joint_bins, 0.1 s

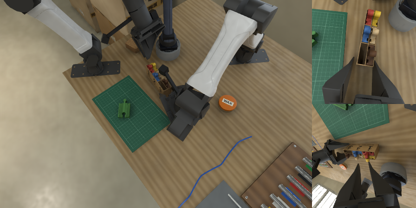R joints 97 -24 129 56 112 -24, 113 -90 117, 32 35 -88, -80 -38 -45, 23. L joints 43 37 93 66 54 63, 214 -26 30, -57 -28 -77, -43 90 -1, 49. Camera 594 -69 647, -48 0 -88, 7 100 -4

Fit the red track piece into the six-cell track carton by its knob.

134 128 115 143 130 135 79 128 129 128 129 128 127 193
